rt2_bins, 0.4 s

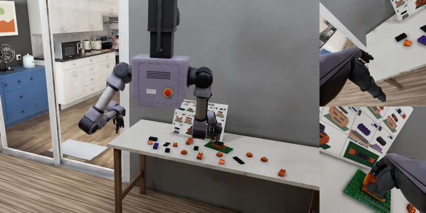R 523 -314 72, 0 0 -100, 88 -48 0, 25, tips 14 26 124, 22 67 126, 5 67 125, -12 43 56, -28 40 51. L 330 350 147, 0 0 -100, -100 0 0, 96, tips 15 12 123, 26 -105 124, 5 -106 125, -16 -106 122, -40 -102 103. Base. Camera -1531 -265 929, 94 17 -30, 18 -98 2

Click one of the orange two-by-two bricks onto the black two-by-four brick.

0 128 128 122 128 128 128 226 128 128 128 128 128 128 128 128 128 128 128 128 128 128 128 128 128 128 128 128 128 0 128 128 128 128 128 128 128 128 128 128 128 128 128 128 128 128 128 128
